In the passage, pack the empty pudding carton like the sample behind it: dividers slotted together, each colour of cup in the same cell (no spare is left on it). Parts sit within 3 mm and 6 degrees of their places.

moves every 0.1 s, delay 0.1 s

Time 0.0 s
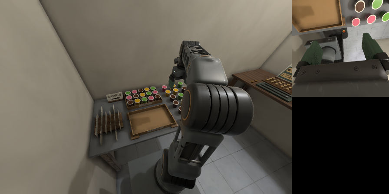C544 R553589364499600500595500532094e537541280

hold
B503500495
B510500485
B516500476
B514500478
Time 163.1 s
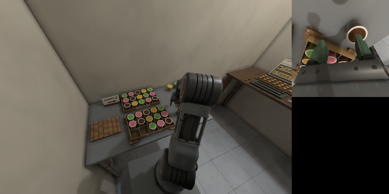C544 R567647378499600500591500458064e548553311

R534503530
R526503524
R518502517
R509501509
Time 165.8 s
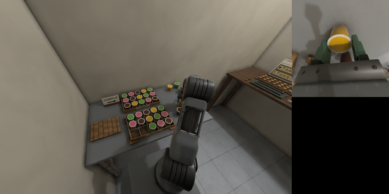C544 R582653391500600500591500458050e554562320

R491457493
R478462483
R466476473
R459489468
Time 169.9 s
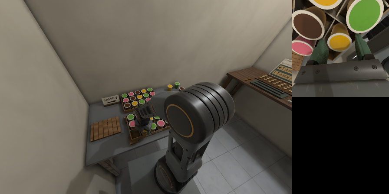C544 R501651327500600500591500458064e531540276

R527479516
R539488523
R546497526
R549502528
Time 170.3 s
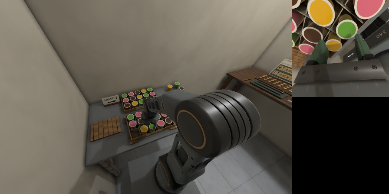C544 R513645334499600500591501458064e534540273

R549504528
R549503528
R549503528
R549503528
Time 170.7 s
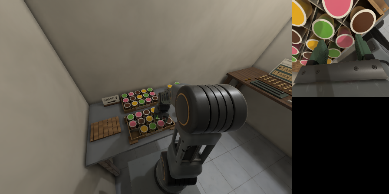C544 R536646347499600500591501458064e535541283

R550503528
R550503529
R549504529
R547504528
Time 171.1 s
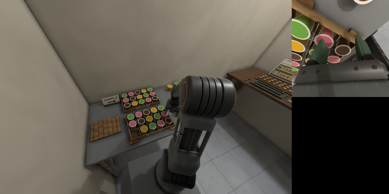C544 R556648359499600500591501458064e541544294

R542503524
R534502519
R523502513
R512501508
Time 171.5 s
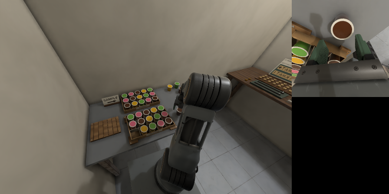C544 R570648367499600500591501458064e547548302

hold
hold
hold
R500509500500500500497
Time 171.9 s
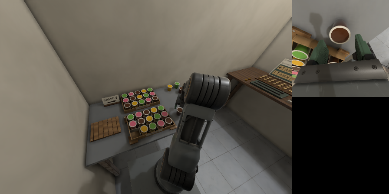C544 R571649368500600500591500458064e547549303

R500517500500500500496
R501520500
R501515500
R500509500
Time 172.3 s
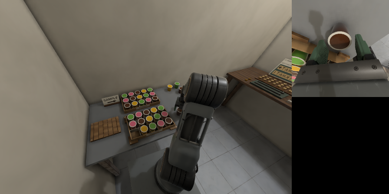C544 R572655368500600500591500458060e549551306

hold
R500500500500500500497
hold
R500500500500500500497
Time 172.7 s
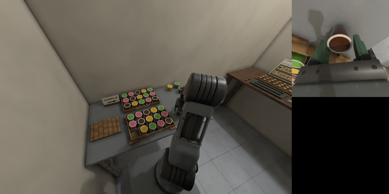C544 R572656368500600500591500458057e549551307

hold
R500500500500500500497
hold
R500500500500500500497
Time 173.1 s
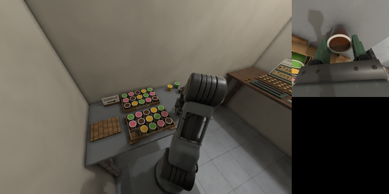C544 R571656368500600500591500458050e549551307

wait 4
R500489500
R499477499
R498463499
R494456497
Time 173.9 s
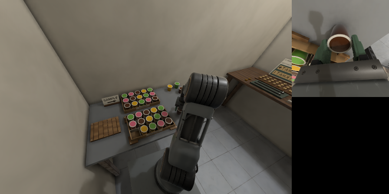C544 R571650368500600500591500458050e547548302

R482459490
R468469482
R458483477
R454495476
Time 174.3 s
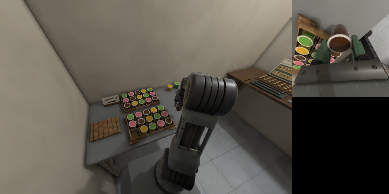C544 R564636364500600501591500458050e542544293

R452501474
R451502473
R453502474
R452502474
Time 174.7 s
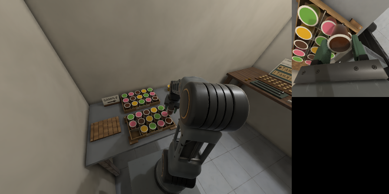C544 R542635352500600500591500458050e535540278

R452502474
R452502474
R452502475
R452501475
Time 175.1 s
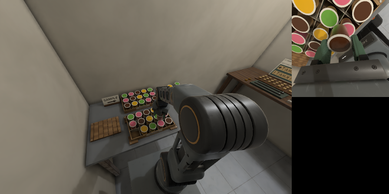C544 R522635341500600500591500458050e535540269

R452501474
R452501474
R452502475
R453503476
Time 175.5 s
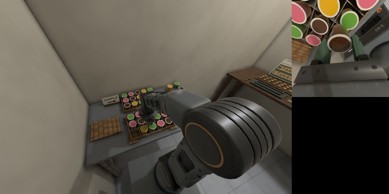C544 R502636330500600500591500458050e536540267

R459511479
R467519483
R480523490
R492520496
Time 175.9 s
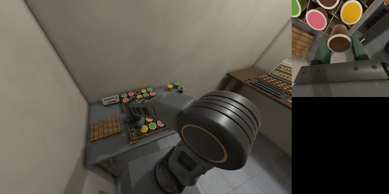C544 R487641322500600500591500458050e532540272

R498512500
R500504500
hold
R500500500
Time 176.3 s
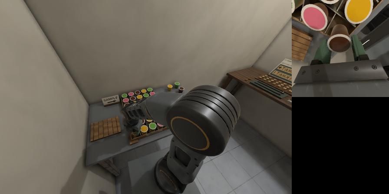C544 R486645321500600500591500458050e530540274

R500502501
R500508500
R500515500
R500520500
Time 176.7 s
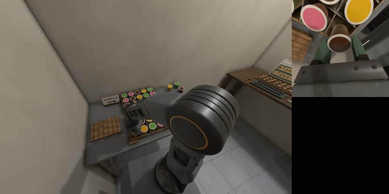C544 R486647322500600500591500458050e529540275

R500519500
R500515500
R500510500500500500510
hold
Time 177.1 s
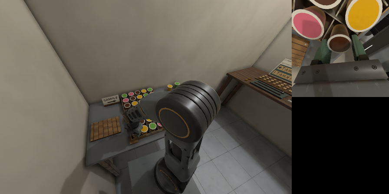C544 R486655322500600500591500458050e524541281

R500501500
hold
hold
hold
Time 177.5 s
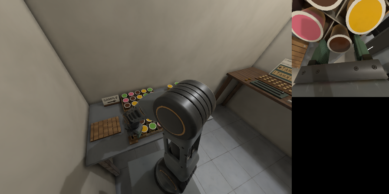C544 R486656322500600500591500458060e524541281

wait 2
R500490500500500500534
R501479500500499500500
R504468500502496500500
R508461502503493500500
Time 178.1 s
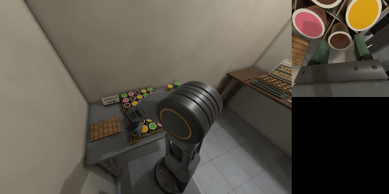C544 R486650322500600500591500459066e529540275

R512457503505489499500
R515457504506486498500
R517459504506484498500
R517460504506484498500
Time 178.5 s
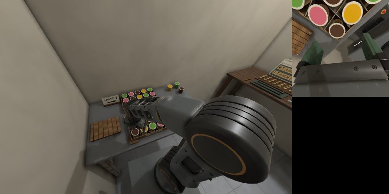C544 R491632323500600508597502475094e542540261

R516463504506485498500
R513467503505487498500
R510474503504490499500
R507483502502493499500
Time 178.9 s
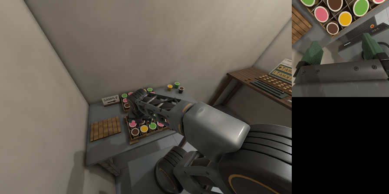C544 R497618324500599515600501494094e548542253

R504491501
hold
hold
hold
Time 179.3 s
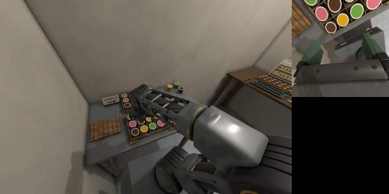C544 R499613324500599517600500500094e549543250

hold
hold
hold
hold
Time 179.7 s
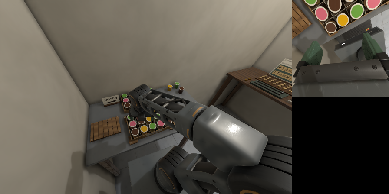C544 R499613324500599517600500500094e549543250

hold
hold
hold
hold
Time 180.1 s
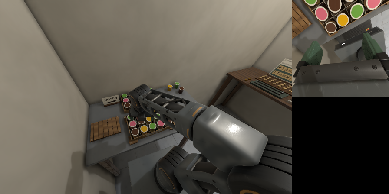C544 R499613324500599517600500500094e549543250

done
